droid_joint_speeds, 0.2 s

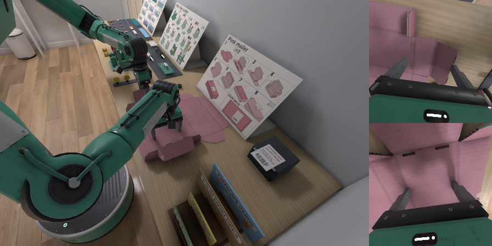R joints 37 33 -64 92 47 -84 -47, 526 -181 15, 0 -1 -100, -99 -13 0, 100. L joints 36 24 -65 100 44 -89 70, 479 55 55, 2 -10 -99, -13 99 -11, 107. Torso joints 825. Base. Camera 421 -621 569, 26 63 -74, 94 -32 5

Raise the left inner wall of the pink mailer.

[0.00, -0.01, 0.00, -0.01, 0.00, 0.00, 0.00, 0.09, 0.03, 0.01, -0.01, 0.00, 0.04, -0.02, 0.03, 0.05, 0.000, 0.000, 0.000, 0.00]
